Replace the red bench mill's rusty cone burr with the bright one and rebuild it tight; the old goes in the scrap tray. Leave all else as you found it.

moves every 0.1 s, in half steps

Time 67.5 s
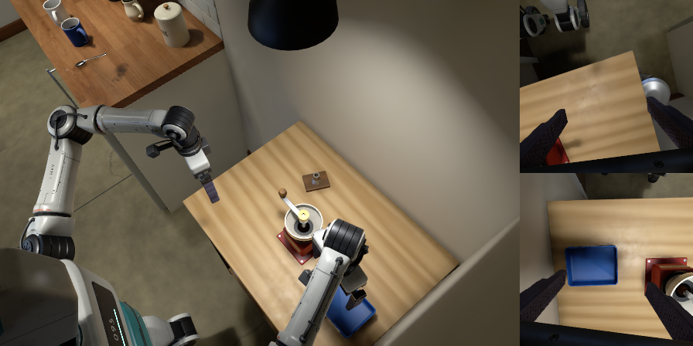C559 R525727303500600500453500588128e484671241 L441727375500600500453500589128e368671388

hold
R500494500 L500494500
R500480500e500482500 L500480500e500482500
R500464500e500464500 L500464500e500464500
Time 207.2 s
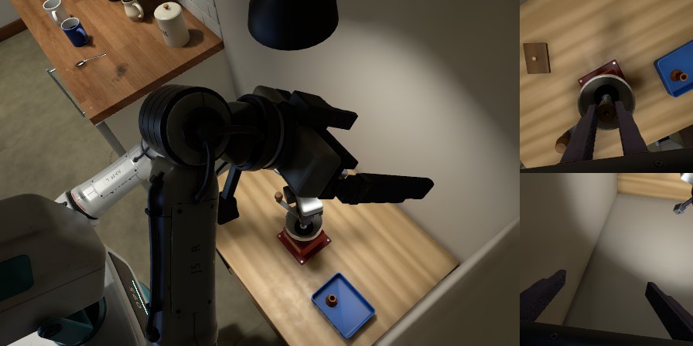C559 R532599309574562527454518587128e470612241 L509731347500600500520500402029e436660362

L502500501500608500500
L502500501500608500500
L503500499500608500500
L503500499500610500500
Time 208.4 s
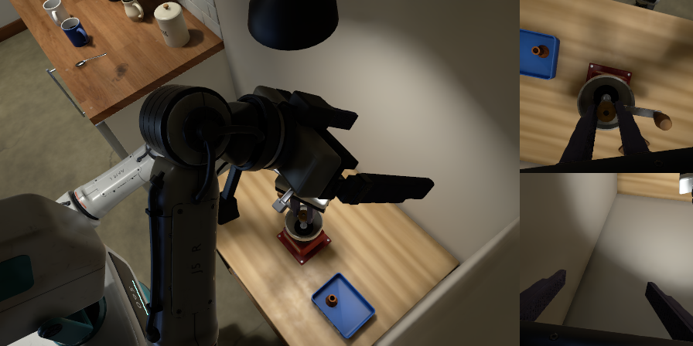C559 R532599309574562527454518587128e470612241 L509731347500600500414500551030e436665364

L501500498500448500500
hold
hold
hold
L500500500500524500500
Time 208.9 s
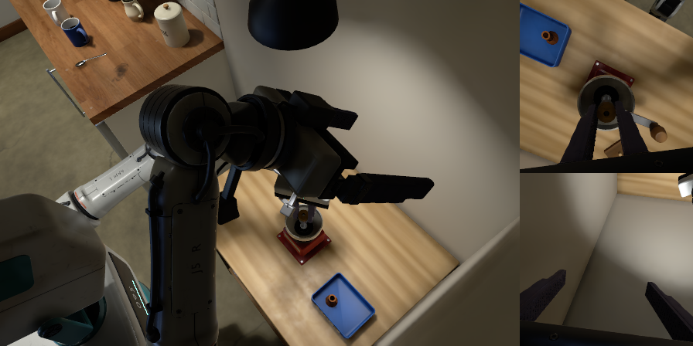C559 R532599309574562527454518587128e470612241 L509731346500600500405500531028e436665364

L500500500500546500500
L501500498500556500500
L501500498500558500500
L500500500500558500500
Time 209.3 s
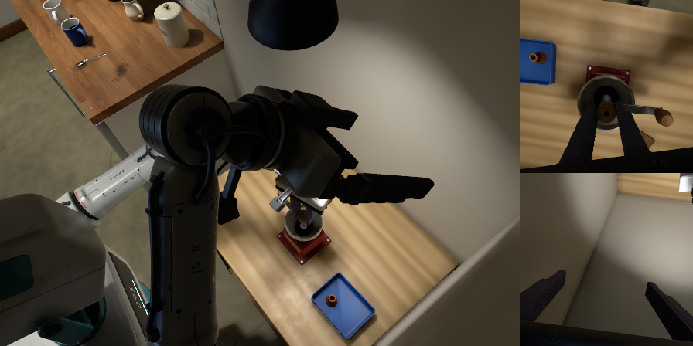C559 R532599309574562527454518587128e470612241 L509731346500600500423500564029e436666364

L502500501500554500500
L502500501500534500500
hold
hold
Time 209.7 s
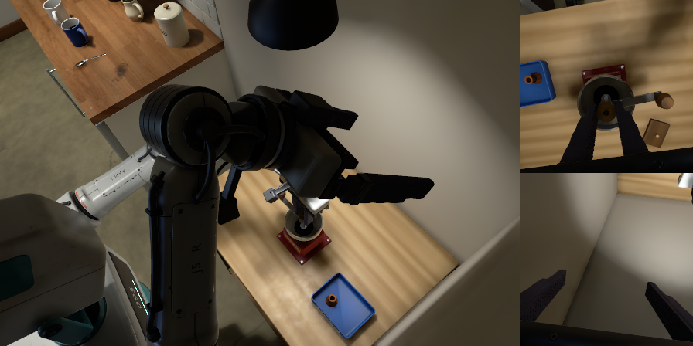C559 R533599309574562527454518587128e470612241 L509731347500600500441500580028e436666364

L499500497500504500516
hold
L499500497500502500500
hold
hold
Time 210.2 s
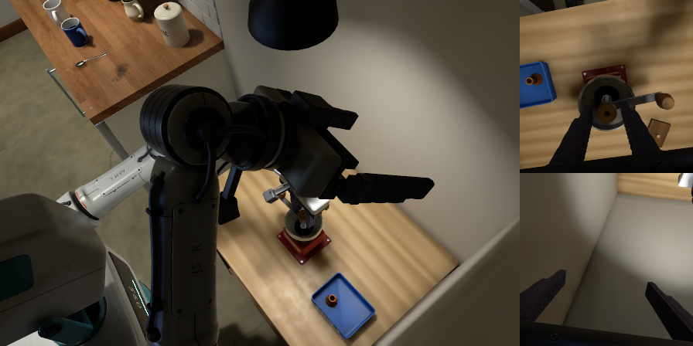C559 R533599309574562527454518587128e470612241 L509731346500600500441500581044e436666364

hold
L501498503
L499480502
L496458499500498500516
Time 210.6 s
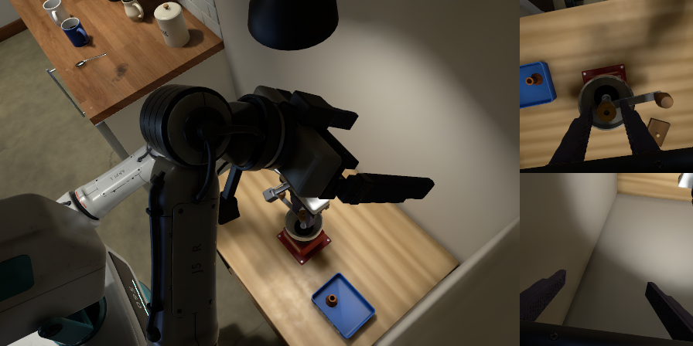C559 R533599309574562527454518587128e470612241 L509729346500600500442500581044e436665364

L480448496500490500500
L460450494500482500500
L442454490500478500500
L429460486500478500500e451466543
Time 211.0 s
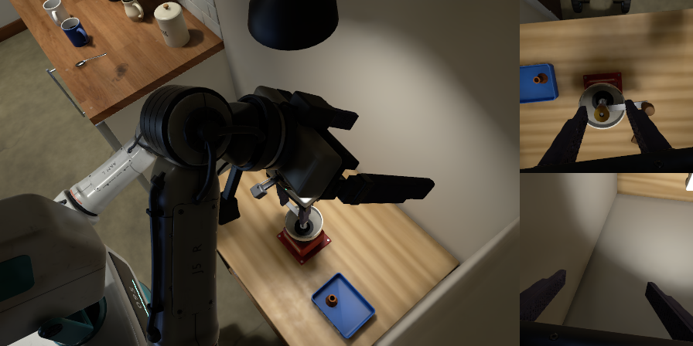C559 R533599309574562527454518587128e470612241 L501718345500600500433500574060e430659369

L423464486499478502500e447468542
L419468485499476502500e448474538
L419474485499476502500e447478535
L421480485499478502500
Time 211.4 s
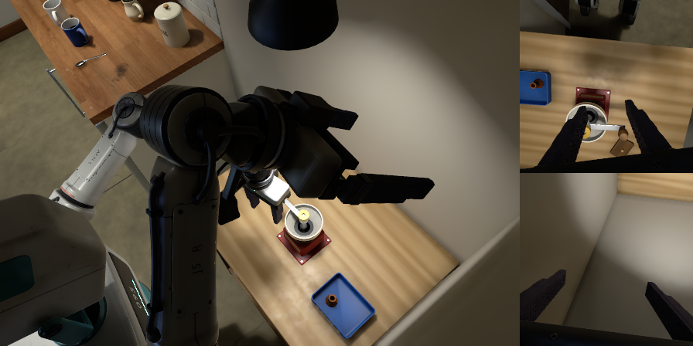C559 R533599309574562527454518587128e470612241 L484711342501600501421500561060e418652378

L431488486497478501500
L447498489497478501500
L472502495
L490502497
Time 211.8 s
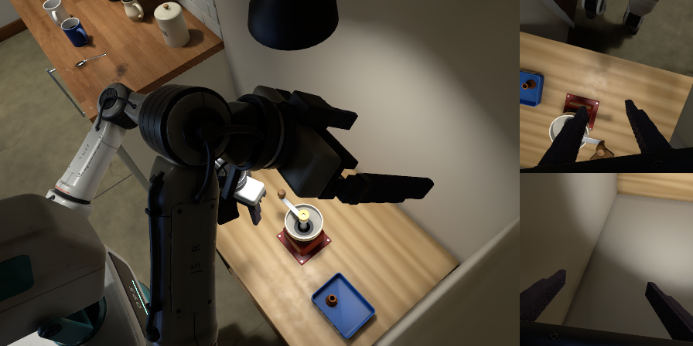C559 R532599309574562527454518587128e470612241 L472709340501600500413501549060e411651383

L499500497499500502500
hold
hold
hold
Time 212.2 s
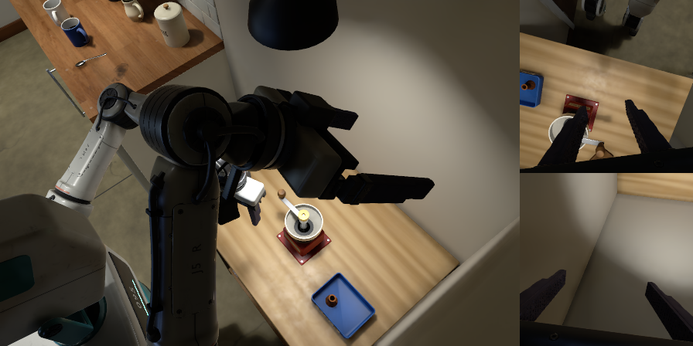C559 R533599309574562527454518587128e470612241 L472709340500600500413500549060e411651383

hold
hold
hold
hold
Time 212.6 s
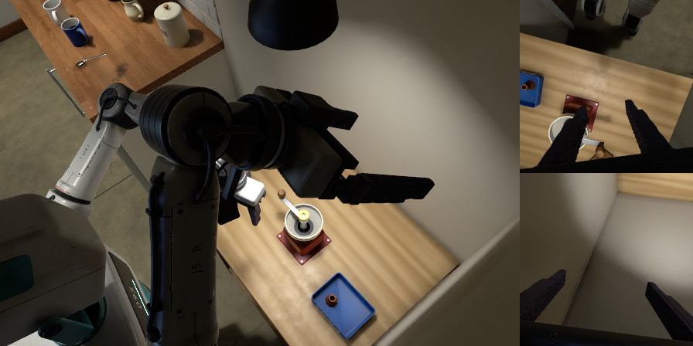C559 R533599309574562527454518587128e470612241 L472709340500600500413500549060e411651383

hold
hold
hold
hold
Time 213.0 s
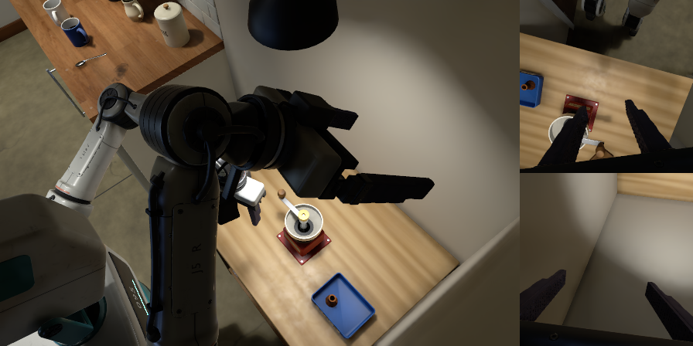C559 R533599309574562527454518587128e470612241 L472709340500600500413500549060e411651383

done
